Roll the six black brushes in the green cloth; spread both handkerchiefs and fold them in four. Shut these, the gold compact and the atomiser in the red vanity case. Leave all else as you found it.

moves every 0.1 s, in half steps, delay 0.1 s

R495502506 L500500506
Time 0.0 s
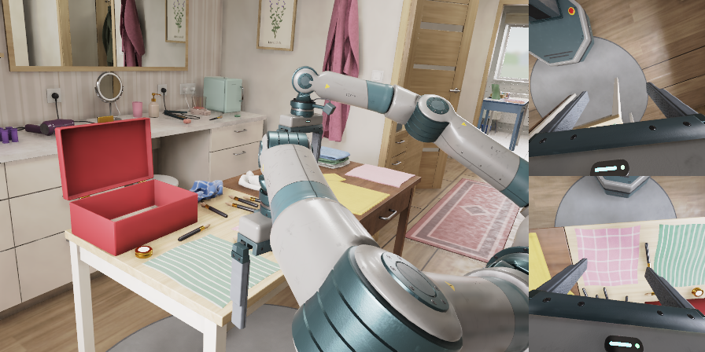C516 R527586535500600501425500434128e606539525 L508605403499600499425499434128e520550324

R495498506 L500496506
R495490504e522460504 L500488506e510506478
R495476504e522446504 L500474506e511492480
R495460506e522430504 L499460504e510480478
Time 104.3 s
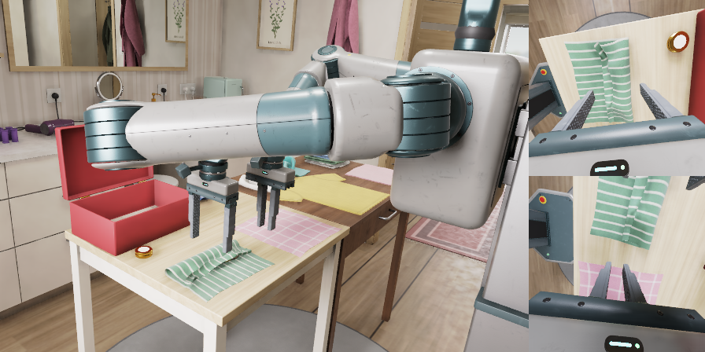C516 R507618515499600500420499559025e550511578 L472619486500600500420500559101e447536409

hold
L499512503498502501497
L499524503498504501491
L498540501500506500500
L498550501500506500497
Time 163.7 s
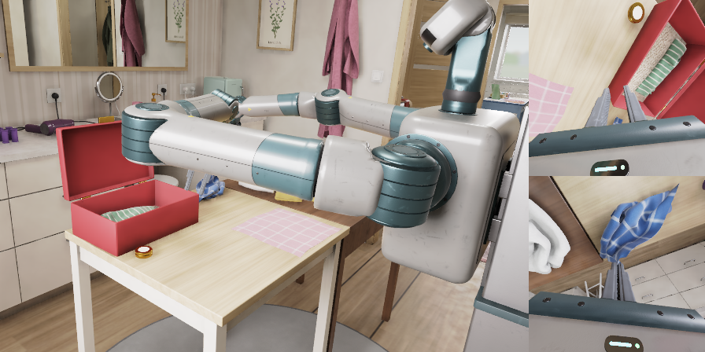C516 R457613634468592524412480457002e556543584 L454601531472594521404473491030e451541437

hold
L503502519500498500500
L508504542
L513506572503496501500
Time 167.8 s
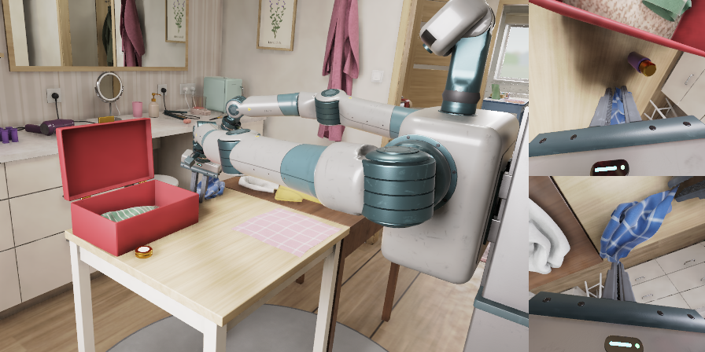C516 R457613634468592524412480457002e556543584 L448630588487595530404481519020e489560490

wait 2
L501504502
L502506503
L500508504
L500508504
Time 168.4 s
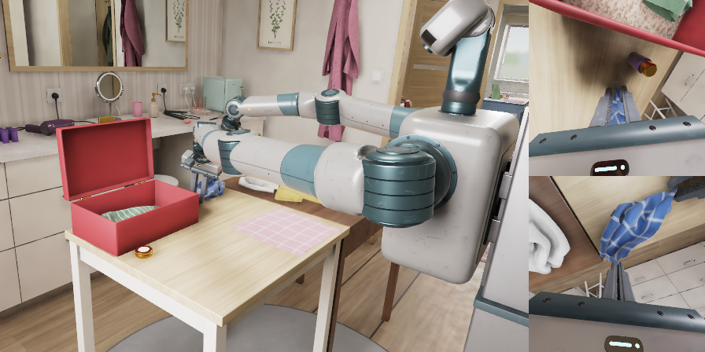C516 R457613634468592524412480457002e556543584 L448631588487595530404481519020e490561490

L499508503
L499508503
L499508503
hold
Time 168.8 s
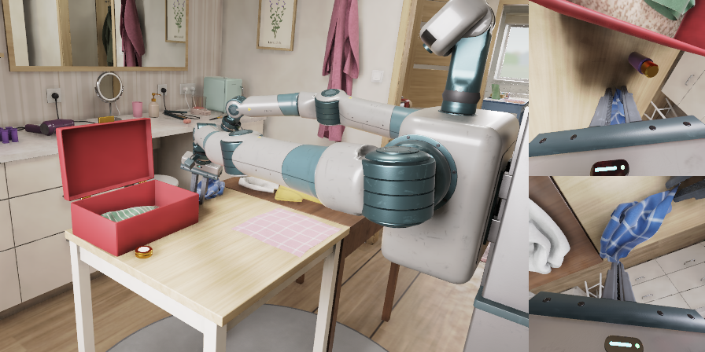C516 R457613634468592524412480457002e556543584 L448632588487595530404481519020e491561491

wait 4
L502502503
hold
hold
L500502504500500500480
hold
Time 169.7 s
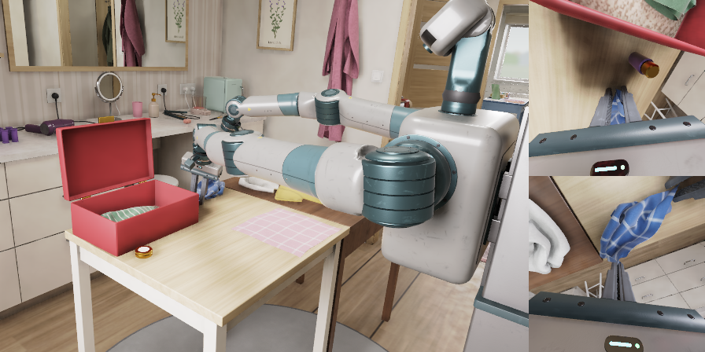C516 R457613634468592524412480457002e556543584 L448632588487595530404481519020e492561492

hold
hold
hold
hold
L503498501
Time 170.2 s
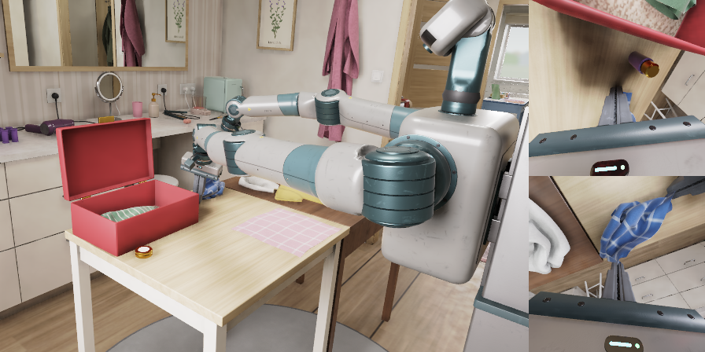C516 R457613634468592524412480457002e556543584 L448632588488595530404481519002e492561492

L503492498
L502484496
L503476493
L503472493
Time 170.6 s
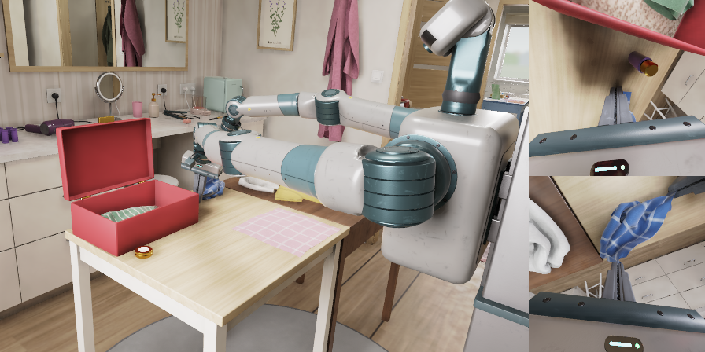C516 R457613634468592524412480457002e556543584 L449631588487595530404481519002e490561491

L505472492e466476477
L505470490498504504500
L507468488496506505500
L506466487494510509500
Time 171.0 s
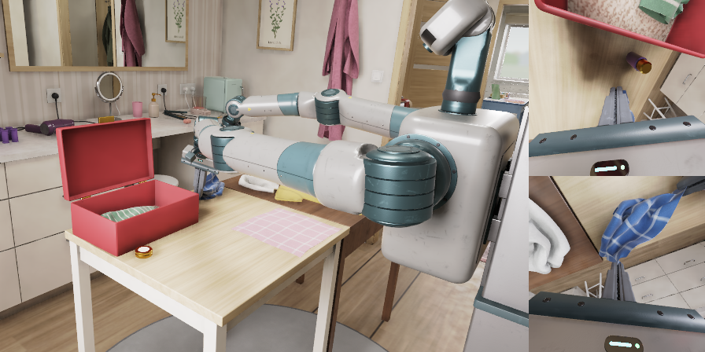C516 R457613634468592524412480457002e556542584 L449625586486595530404480520002e485558487

L506464487492510510500
L506464487491512513500
L506464487491512513500
L504468488492510510500
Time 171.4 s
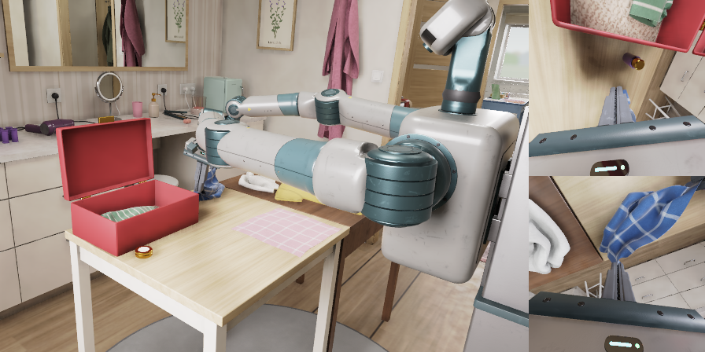C516 R457613634468592524412480457002e556543584 L450619584483595527407475527002e482554485

L505476490494508506500
L504486495
hold
L503498501
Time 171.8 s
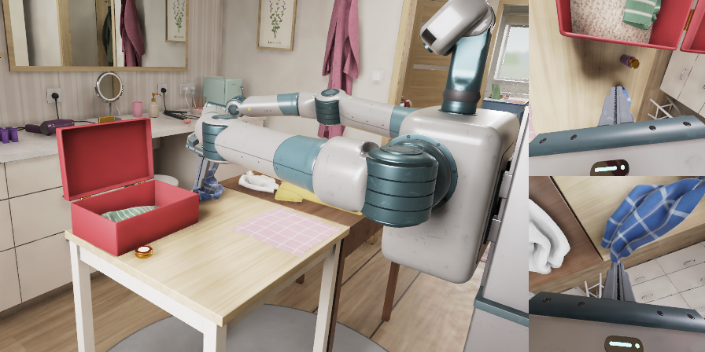C516 R457613634468592524412480457002e556543584 L450615582480595525409473532002e480551483

hold
L503500501499500503500
hold
hold
hold
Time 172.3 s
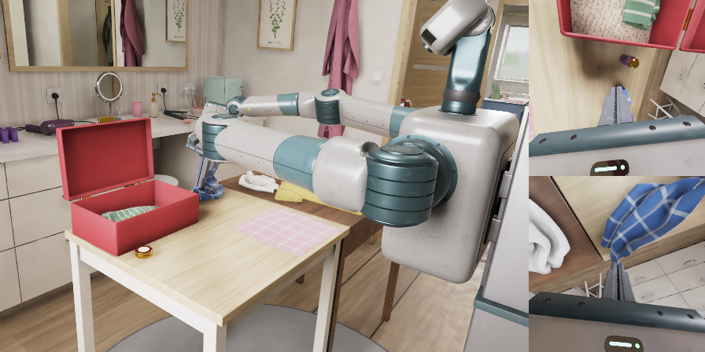C516 R457613634468592524412480457002e556543584 L450615582480595525409472532002e480551483

R509492496497506502500 L502492496498504501500
R518480491494514502500 L505480492497508502500
R531462482489522502500 L507462486494512502500
R541450476487530501500 L511448481491516504500
